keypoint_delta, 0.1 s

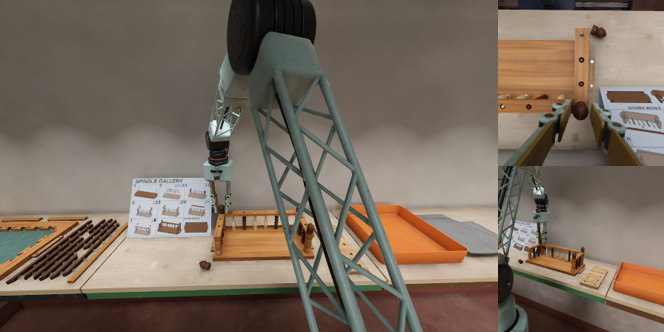R -136 478 707, 0 100 0, -99 0 10, 40. Base. Head -21 20. Camera 1482, 0 34 94, 100 0 0

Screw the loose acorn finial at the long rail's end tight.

R500500500460500510540500491
